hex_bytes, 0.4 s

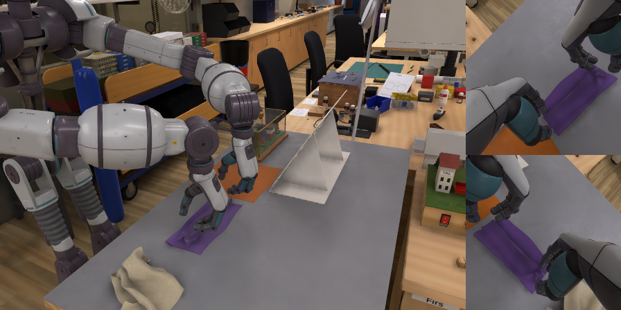R -127 566 795, -59 79 16, 76 62 -21, 30, tips 21 32 153, 30 83 155, 6 83 154. L -34 560 965, -48 79 39, -61 -61 50, 30, tips 21 -32 153, 30 -83 155, 6 -83 154. Base. Camera 1506, -1 44 90, 100 3 0

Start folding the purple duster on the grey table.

8057E47D9800800800BE88008008008008008008008008008028217DD800800800BE6800800800800800800800800800800800800
